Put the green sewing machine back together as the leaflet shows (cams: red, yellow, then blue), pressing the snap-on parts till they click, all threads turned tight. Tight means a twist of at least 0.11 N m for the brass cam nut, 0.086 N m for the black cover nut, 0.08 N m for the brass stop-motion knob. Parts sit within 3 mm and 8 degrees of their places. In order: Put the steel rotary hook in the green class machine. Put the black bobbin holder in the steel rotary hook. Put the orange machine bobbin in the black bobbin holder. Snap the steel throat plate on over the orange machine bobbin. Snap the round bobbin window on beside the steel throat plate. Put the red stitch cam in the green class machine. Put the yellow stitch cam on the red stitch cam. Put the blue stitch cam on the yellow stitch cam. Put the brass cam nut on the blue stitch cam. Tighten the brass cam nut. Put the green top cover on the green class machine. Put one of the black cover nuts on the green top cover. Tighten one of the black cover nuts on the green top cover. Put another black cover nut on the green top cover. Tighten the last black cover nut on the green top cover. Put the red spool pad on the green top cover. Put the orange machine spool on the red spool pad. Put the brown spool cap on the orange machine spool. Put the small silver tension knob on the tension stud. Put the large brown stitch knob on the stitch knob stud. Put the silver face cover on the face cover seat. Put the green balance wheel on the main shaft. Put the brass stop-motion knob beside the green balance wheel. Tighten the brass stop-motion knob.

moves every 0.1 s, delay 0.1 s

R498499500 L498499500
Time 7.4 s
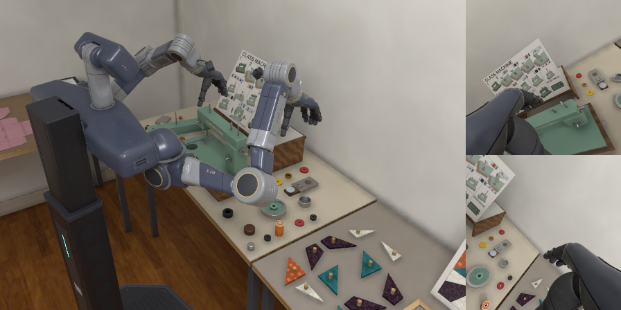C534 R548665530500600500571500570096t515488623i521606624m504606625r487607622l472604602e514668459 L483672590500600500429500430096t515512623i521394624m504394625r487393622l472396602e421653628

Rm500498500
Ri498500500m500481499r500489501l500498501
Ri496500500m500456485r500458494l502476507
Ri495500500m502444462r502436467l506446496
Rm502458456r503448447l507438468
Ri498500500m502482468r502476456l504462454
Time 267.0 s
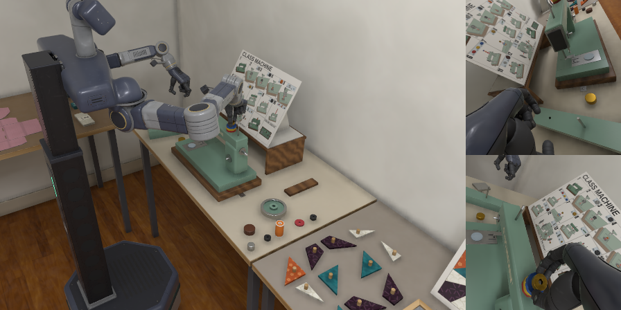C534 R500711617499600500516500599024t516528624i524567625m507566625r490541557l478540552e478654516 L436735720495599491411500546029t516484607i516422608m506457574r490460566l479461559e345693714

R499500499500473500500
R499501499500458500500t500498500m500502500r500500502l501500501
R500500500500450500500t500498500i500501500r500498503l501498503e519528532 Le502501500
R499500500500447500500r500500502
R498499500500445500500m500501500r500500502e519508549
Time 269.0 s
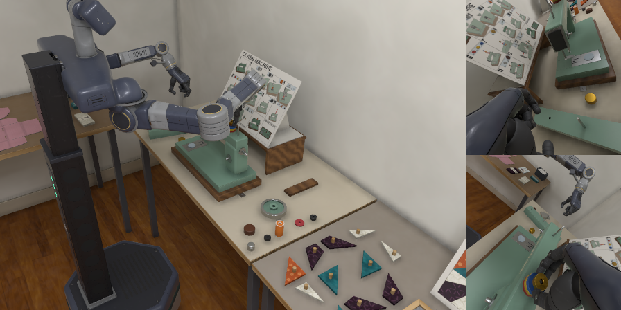C534 R500711617500600499452501587021t515530623i523567625m506566624r490540561l479540556e485661528 L436734720495599491411500546029t516484607i516422608m506457574r490460566l479461559e345693714

R500499499500545500500l500500498e484486475
R500499499501539500500t501508498i500495499m500496499e489497483
R500498499502525500500t500503500i500499500m500499500r500500501l501500500
Rt500499500i500501500m500501500l500500501
Rt500498500i499503500m500503500
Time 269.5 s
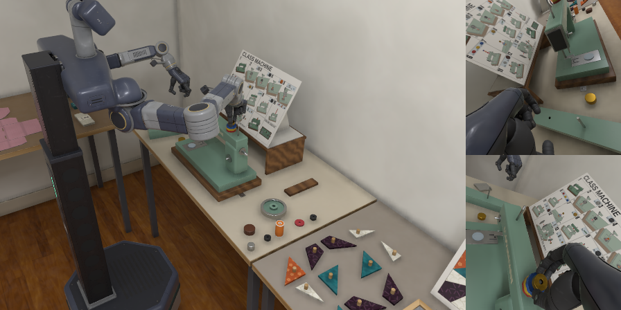C534 R499711617499600500516500599023t515529624i524567625m506566625r490540560l479540554e477654516 L436734720495599491411500546029t516484607i516422608m506457574r490460566l479461559e345693714

R500499500500496499500l500500501e504511502
R499500500500479500500e510530506
R499500499499462500500
R499500499500452500500t500498500m500501500r500500501l501500501
R499500499500447500500i501500500r500500502l500500502e520521539
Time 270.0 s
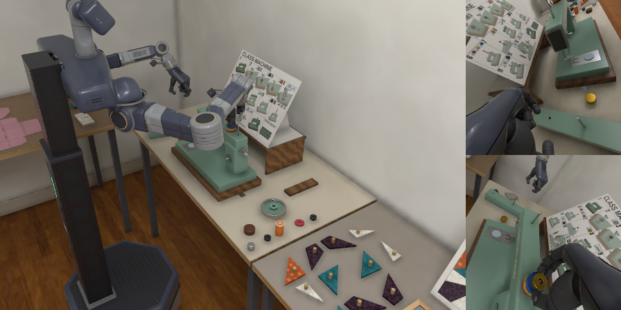C534 R500711617500600500477500597027t515527624i523569625m506568625r490540561l479540555e481664519 L436734720495599491411500546029t516484607i516422608m506457574r490460566l479461559e345693714

R499500500500445500500t500498500i501500500
R498499500500445500500t500500501i501500500m500500501r500500504l500500504e517501553
R498500500500445500500t500503501m500496501
R499499499500446500500e508490556
R499499499499463500500t500502500i500498500m500499500e503485538
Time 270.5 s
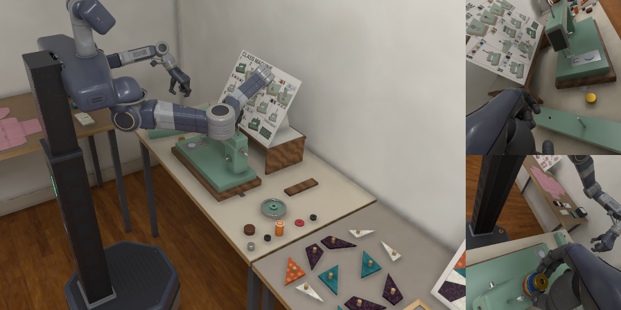C534 R500711617499600501404499529027t515527625i524570625m506568626r490540565l479539560e490670544 L436735720495599491411500546029t516484607i516422608m506457574r490460566l479461559e345693714

Rt500506499i499496500m500498499r500500499l500500499
R499499498499513499500t501511497i499493499m500496498r500500497l500500497e499493490
R499500498500538500500t501515496i499492498m500493497l501500497
R499500497500551500500r500500497
R499499498500555500500i499493498m500493498r500500497l501501498
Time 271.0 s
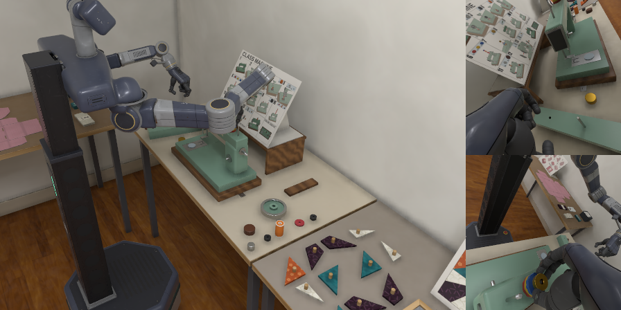C534 R500711617500600500414500552021t514530624i524566625m506566625r490540563l479539557e489666540 L436735720495599491411500546029t516484607i516422608m506457574r490460566l479461559e345693714

R499499499500555500500t503513496l500500498e484497450
R499499499500555500500r500500497l500500498
R500499499501551500500r500500497l500500498e481479464
R499499499501546500500
R499499499501540500500t501510498i499495499m500495499l500500499
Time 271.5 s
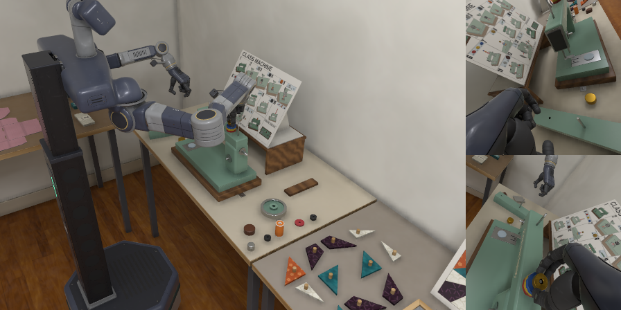C534 R500711617499600499486501599020t516530624i524566625m506565625r491540559l479540554e482662520 L436735720495599491411500546029t516484607i516422608m506457574r490460566l479461559e345693714

R499499500501524500500t500503499i500498499m500498499r500500501e493486493
R499499500501509500500t499499500i500501500m500501500l500500501e499502498
Rt500498500i500502500m500502500
R500499499500496499500t500498500i500504500m500504500
R499499499500481499500t500498500m500504500
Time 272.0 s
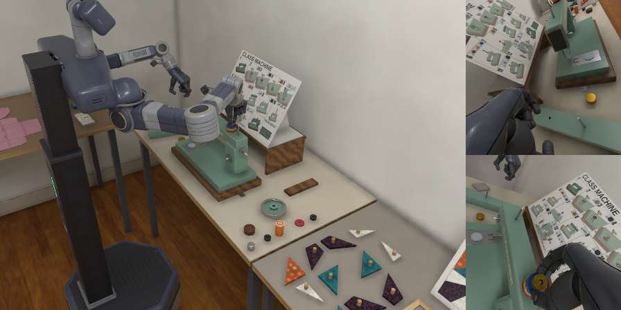C534 R500711617499600500514500599025t515527624i524569625m506567625r491540559l478540554e478656516 L436735720495599491411500546029t516484607i516422608m506457574r490460566l479461559e345693714

R499499499500465500500t500497500
R500500499500455500500t500497500i500500501r500500502l501499502e518529527
R500500500500449500500l500499504
R499500500500446500500e520512546
R498500500500445500500t500499500r500500502
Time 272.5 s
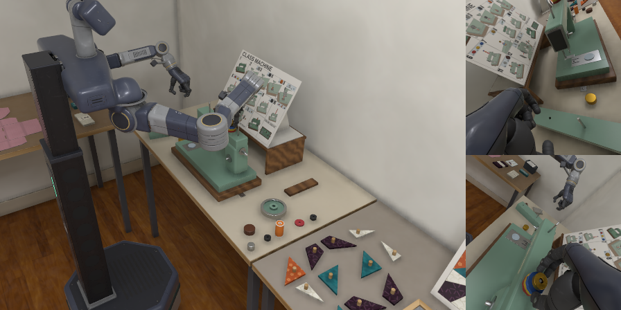C534 R500711617500600500443500582031t515524624i524570626m506570625r491540561l479539557e485668526 L436734720495599491411500546029t516484607i516422608m506457574r490460566l479461559e345693714

R498499500500445500500t500505500i500494499m500495500r499500505l501500502e514497556 Le501501500
R498499499500446500500t500505500
R499498499500459500500m500495500e505487544
R500499499499481499500i500499500m500500499r500501500
R500499498499508499500t500507498i499497499m500498499r500501498l500500498e500492497
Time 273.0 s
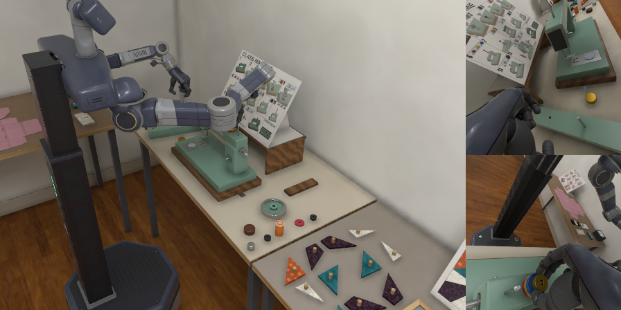C534 R499711617499600501400498508023t515527624i524565625m506566625r490540566l479539560e491667552 L436735720495599491411500546029t516484607i516422608m506457574r490460566l479461559e345693714

R500500498499534500500t501512496i499494498m500496498r500500497
R499500498499549500500i499493498m500495498r500500497l501500497
R499499498500554500500t502512497i499492498m500493498r500500497e489505448
R500499499500555500500r500500497l501501497e484496448
R500499499500555499500r500500497
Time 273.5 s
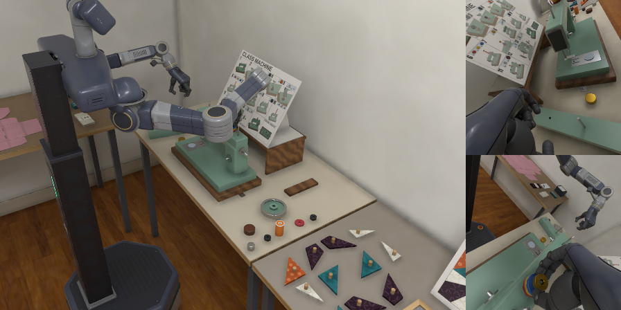C534 R499711617499600499432500573020t515530624i524565625m507566625r490540562l479539557e488667535 L436734720495599491411500546029t516484607i516422608m506457574r490460566l479461559e345693714

R500499499500552499500r500500497l500500498e481481463
R500499499501546500500m499494498r500501497l500500498
R500499499501541500500e486477482
R500499499501527499500r500501498l500501498
R500499499501510499500
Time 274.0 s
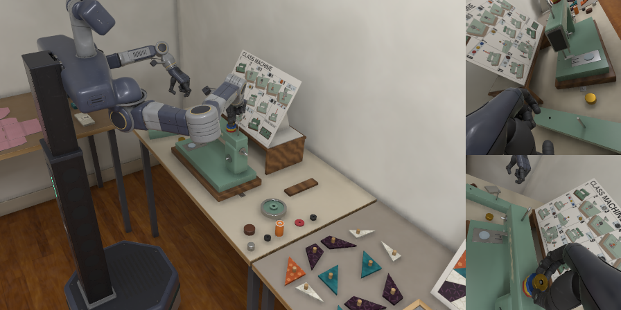C534 R499711617499600500511501599020t516529624i524565625m506565625r490541558l479540553e479656517 L436734720495599491411500546029t516484607i516422608m506457574r490460566l479461559e345693714

hold
Rm500495498r500501499l500501499
Rt500510497i499494498m500496498
R500499499500500500500t500504499i499497499m500498499
R500499499500501500500t500499500i500501500m500501500r500499501l500499501
Rt500498500i500502500m500502500
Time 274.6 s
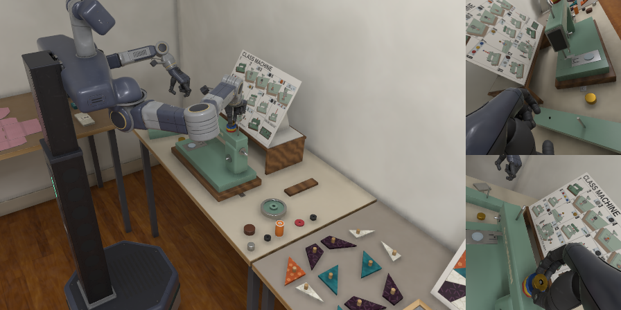C534 R499711617499600500516500599021t516529624i524565625m506565624r490542557l478541551e478654516 L436735720495599491411500546029t516484607i516422608m506457574r490460566l479461559e345693714

R500499499500498500500t500497500i500503500m500503500e502506501
R499499499500483500500t500497500i500503500m500504500e508526505
R499500499500464500500m500502500
R500500499500453500500t500498500m500502500r500500502l501500501
R499500500500448500500r500498503l500500503e520521537
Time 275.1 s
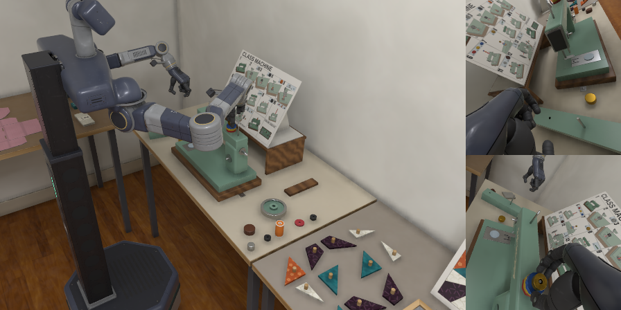C534 R500711617499600500480500598029t516525624i524569625m506569624r490541558l478540553e481664518 L436734720495599491411500546029t516484607i516422608m506457574r490460566l479461559e345693714

R498500500500446500500t499499500m500501501
R498500500500445500500r500500502l500500503e518502552
R498500500500445500500t499504500i499495500m500496500r500501506l501499505
R499499499500446500500m500495500e509491556
R499499499500458500500t500504500m500495500e504485542
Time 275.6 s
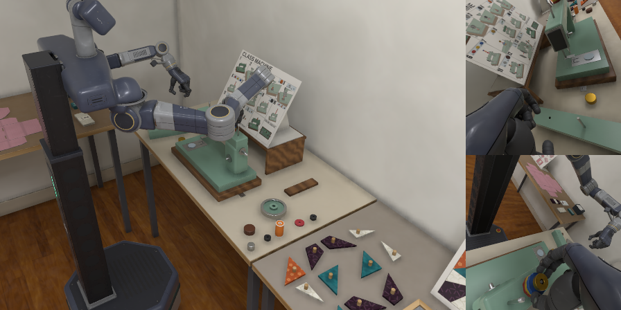C534 R500711617499600501406499533027t515526624i524567625m506568625r491540564l479539558e490670543 L436735720495599491411500546029t516484607i516422608m506457574r490460566l479461559e345693714

R499498499499481499500t500501500i500499500m501500500
R499499498499508499500t501504499i500498499m500499499r499500499l500500499e499495494
R500500498499534499500t501510497i499495498m500497498r500500497l500500497e497499470
R500500498500549500500t501512497i499494499m500495498l501500497
R500499498500554500500i499494499m500495498r500500497
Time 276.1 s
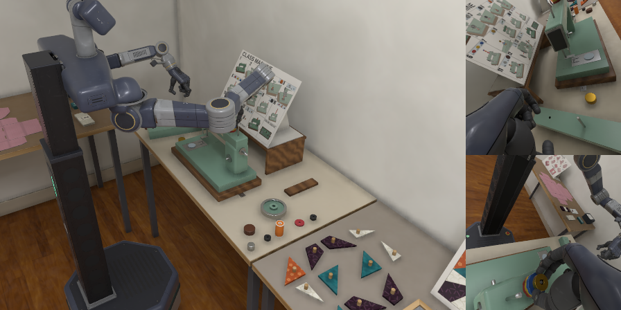C534 R500711617500600499408500539021t515529624i524566625m506566625r490540564l479539558e490666546 L436735720495599491411500546029t516484607i516422608m506457574r490460566l479461559e345693714

R500499499500555500500t501511497i499493498m500494498r500500497l501501497e485500450
R500499499500555500500m500493498
R500499499501552500500r500500497e481481462
R500499499501546499500r500500497l500500498
R500499499501541499500t502509498i499494499m499495499
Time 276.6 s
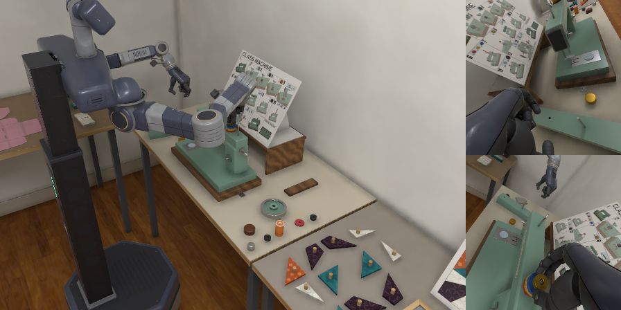C534 R499711617499600499483501599020t515530624i524565625m507565625r490540560l479540554e482663521 L436734720495599491411500546029t516484607i516422608m506457574r490460566l479461559e345693714

R500499499501528500500t501504499i500498499m500498499r500501500l500500499e491483491
R500499499500512500500t500499500i500501500m500501500r500500502l500500501e498497498
Rt500498500i500502500m500502500
R500499499500498500500t500497500i499503500m500503500
R499499499500484500500
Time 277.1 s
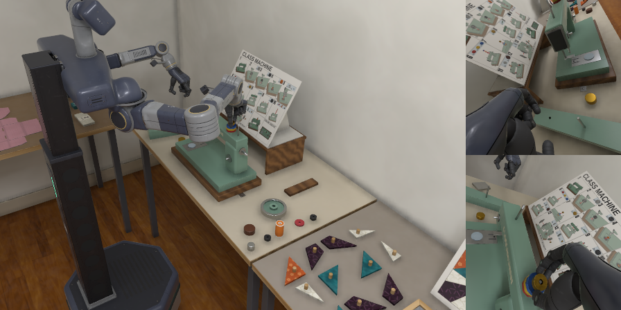C534 R500711617499600500515501599025t514527624i524568625m506567625r491540561l479540554e478656516 L436735720495599491411500546029t516484607i516422608m506457574r490460566l479461559e345693714

R499499499500467499500
R500500500501457500500l501500501e516532522
R500500500501451500500t501499500m500501500r500500502l500500502
R499500500500447500500i500501500e520513544
R498500499500445500500t501498500r500500502l500500502
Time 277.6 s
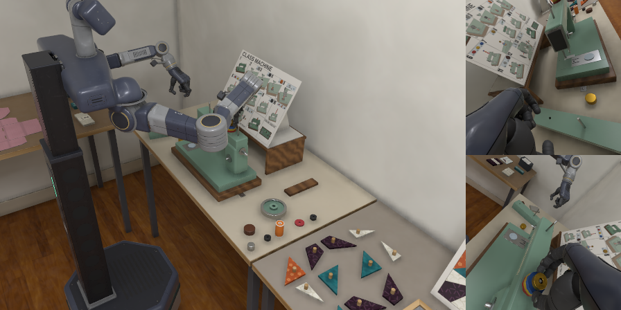C534 R500711617499600500439499579029t515525624i524569625m506570625r491540562l479540556e486669530 L436734720495599491411500546029t516484607i516422608m506457574r490460566l479461559e345693714

R498499500500453500500r500500502e513496547 Le501501500
R498499500500475500500l500500502e506487526
Rr499500502e501483508
R500499497499496499500t500503500i500497500m500496500r499500502l500499502e500483506
R500500498500477499500e503486526
